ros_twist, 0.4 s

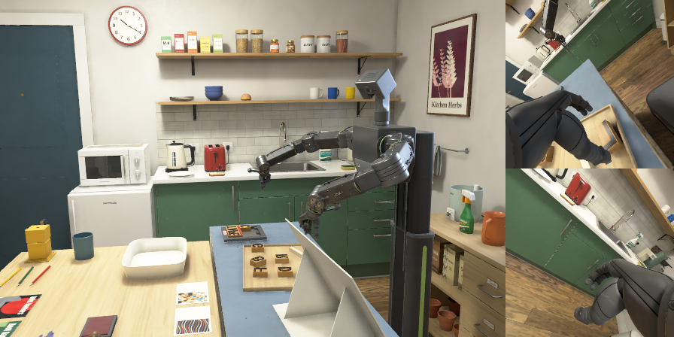R 455 -682 93, -4 -13 -99, -25 -96 14, 38, tips 13 14 104, 20 64 105, 5 64 105, -9 34 55, -18 33 50. L 409 164 73, 0 0 -100, -12 99 0, 67, tips 13 1 104, 20 -78 106, 5 -79 105, -8 -33 56, -18 -33 50. Base. Camera 877 1715 610, -15 -98 -16, -99 15 -1

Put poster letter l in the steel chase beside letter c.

right_twist: {linear: {x: 0.000, y: 0.000, z: 0.000}, angular: {x: 0.00, y: 0.00, z: 0.00}}
right_gripper: {position: 0.038}
right_thumb: {thumb_x: 0.000, thumb_y: 0.000, thumb_z: 0.000}
right_index: {index_x: 0.000, index_y: 0.000, index_z: 0.000}
right_middle: {middle_x: 0.000, middle_y: 0.000, middle_z: 0.000}
right_ring: {ring_x: 0.000, ring_y: 0.000, ring_z: 0.000}
right_little: {little_x: 0.000, little_y: 0.000, little_z: 0.000}
left_twist: {linear: {x: -0.001, y: 0.002, z: -0.007}, angular: {x: 0.00, y: 0.00, z: 0.00}}
left_gripper: {position: 0.058}
left_thumb: {thumb_x: 0.000, thumb_y: -0.008, thumb_z: -0.001}
left_index: {index_x: 0.000, index_y: 0.005, index_z: 0.001}
left_middle: {middle_x: 0.000, middle_y: -0.002, middle_z: 0.000}
left_ring: {ring_x: 0.000, ring_y: -0.002, ring_z: -0.002}
left_little: {little_x: 0.002, little_y: 0.000, little_z: -0.002}
cmd_vel: {linear: {x: 0.000, y: 0.000}, angular: {z: 0.000}}
